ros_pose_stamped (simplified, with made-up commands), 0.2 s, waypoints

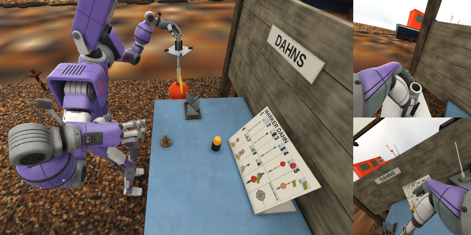R 262 -402 1290, 27 84 -47, 95 -31 0, 96, tips 15 -12 123, 21 106 124, 4 106 125, -13 107 122. L 460 520 1199, 60 -42 -68, -57 -82 0, 24, tips 13 -26 124, 23 -65 125, 4 -63 125, -10 -43 56. Base. Camera 408 -766 1658, 2 71 -71, 100 -4 -2
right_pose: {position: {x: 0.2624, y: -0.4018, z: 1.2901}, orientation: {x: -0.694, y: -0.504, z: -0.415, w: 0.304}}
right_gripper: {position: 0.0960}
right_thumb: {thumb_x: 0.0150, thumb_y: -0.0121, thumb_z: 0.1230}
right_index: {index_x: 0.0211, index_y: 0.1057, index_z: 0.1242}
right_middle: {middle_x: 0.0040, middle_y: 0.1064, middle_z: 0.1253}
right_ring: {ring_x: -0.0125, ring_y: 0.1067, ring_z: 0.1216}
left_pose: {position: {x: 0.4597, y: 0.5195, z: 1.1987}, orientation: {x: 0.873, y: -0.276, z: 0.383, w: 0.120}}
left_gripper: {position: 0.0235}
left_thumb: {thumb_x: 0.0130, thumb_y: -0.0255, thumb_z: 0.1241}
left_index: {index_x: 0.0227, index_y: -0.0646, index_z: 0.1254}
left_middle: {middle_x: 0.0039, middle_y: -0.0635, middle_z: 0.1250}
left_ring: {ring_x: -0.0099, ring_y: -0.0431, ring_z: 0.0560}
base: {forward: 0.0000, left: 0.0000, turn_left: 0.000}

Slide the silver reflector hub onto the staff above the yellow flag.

right_pose: {position: {x: 0.2625, y: -0.4018, z: 1.2904}, orientation: {x: -0.694, y: -0.504, z: -0.415, w: 0.304}}
right_thumb: {thumb_x: 0.0149, thumb_y: -0.0120, thumb_z: 0.1231}
right_index: {index_x: 0.0211, index_y: 0.1056, index_z: 0.1243}
right_ring: {ring_x: -0.0126, ring_y: 0.1067, ring_z: 0.1216}
left_pose: {position: {x: 0.4589, y: 0.5187, z: 1.1846}, orientation: {x: 0.876, y: -0.275, z: 0.378, w: 0.122}}
left_gripper: {position: 0.0085}
left_thumb: {thumb_x: 0.0181, thumb_y: -0.0635, thumb_z: 0.1082}
left_index: {index_x: 0.0204, index_y: -0.0437, index_z: 0.1174}
left_middle: {middle_x: 0.0055, middle_y: -0.0460, middle_z: 0.1172}
left_ring: {ring_x: -0.0099, ring_y: -0.0432, ring_z: 0.0560}
base: {forward: -0.0002, left: 0.0001, turn_left: 0.000}
